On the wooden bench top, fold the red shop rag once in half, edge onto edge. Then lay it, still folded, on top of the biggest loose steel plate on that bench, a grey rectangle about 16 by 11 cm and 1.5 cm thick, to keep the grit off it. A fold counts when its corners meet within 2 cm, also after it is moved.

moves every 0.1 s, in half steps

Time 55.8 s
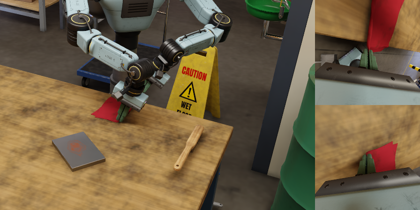C531 R487721585473596510410471533002e446658628 L501722628449586493417453531003e578669688

hold
R500498500500500500511
R500496500
R504486498
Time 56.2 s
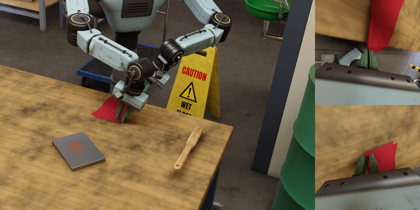C531 R487721585473596510410471533013e446658628 L501722628449586493417453531003e578669688

R506478497500500500503
R500472498498504498500
R488474501497508494506
R466486505495514488500e427488489
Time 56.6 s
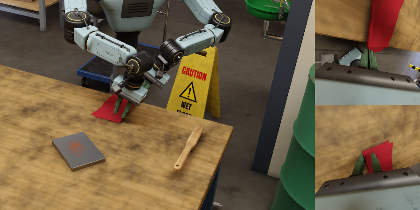C531 R486715585476597509411474537022e443656627 L501722628449586493417453531003e578669688

R449500509490520483506
R437506512488524479500
R435508513490524479505
R441506510490524481500
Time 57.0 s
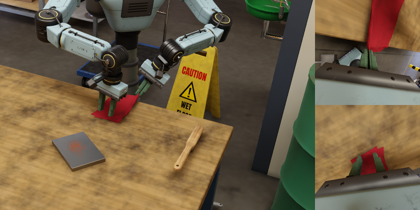C531 R473716587491600504416491553033e419656627 L501722628449586493417453531003e578669688

R449504509492520483500
R463504508495514486500
R477502506497510492500
R490502503
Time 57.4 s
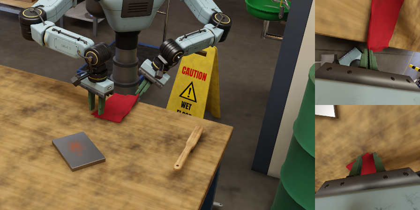C531 R466717589500600500422500562033e405657631 L501722628449586493417453531003e578669688

R498500500500500500503
hold
R500500500500500500500
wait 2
R496510502500504500493
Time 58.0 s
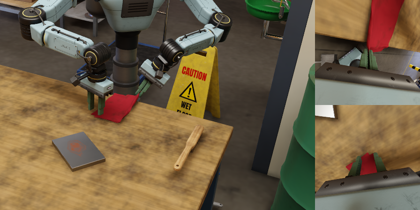C531 R466717589500600500421500562036e404657631 L501722628449586493417453531003e578669688

R490518505500508500490
R490524505500508500500
R492524505
R496522502500502500500
